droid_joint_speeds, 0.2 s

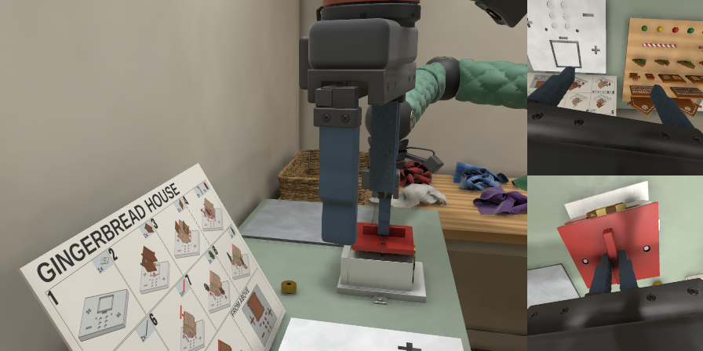R joints 94 25 -95 116 -88 85 -100, 618 67 114, 0 1 -100, -19 98 1, 11. L joints 29 105 -12 114 109 -100 21, 519 631 347, 0 0 -100, 0 100 0, 110. Torso joints 622. Base. Camera 436 968 453, 42 -87 -25, -90 -43 -2

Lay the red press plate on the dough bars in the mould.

[-0.03, 0.00, -0.02, 0.00, -0.04, -0.02, 0.00, 0.95, 0.00, 0.00, 0.00, 0.00, 0.00, 0.00, 0.00, 0.00, 0.000, 0.000, 0.000, 0.00]
